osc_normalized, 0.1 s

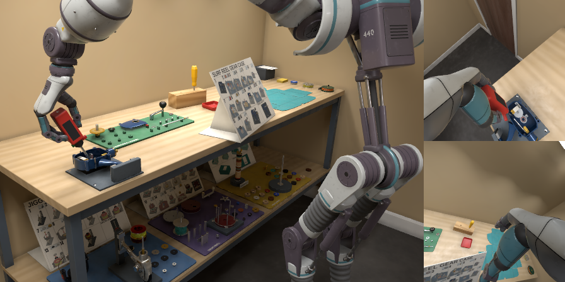R 597 68 567, 0 0 -100, 100 0 0, 119, tips 21 -14 152, 30 130 154, 6 130 155. L 249 876 173, 14 -43 -89, 24 -86 45, 36, tips 21 -29 153, 29 -85 154, 5 -86 154. Base. Camera -923 989 584, 83 -42 -37, -44 -90 3

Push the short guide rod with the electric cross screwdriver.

[0.000, 0.000, 0.000, 0.000, 0.000, 0.000, -1.00, 0.000, 0.000, 0.000, 0.000, 0.000, 0.000, 0.000, 0.000, 0.000, 0.000, 0.000, 0.000, 0.000, 0.000, 0.000, 0.65, 0.000, 0.000, 0.000, 0.000, 0.000, 0.000, 0.000, 0.000, 0.000, 0.000, 0.000, 0.000]
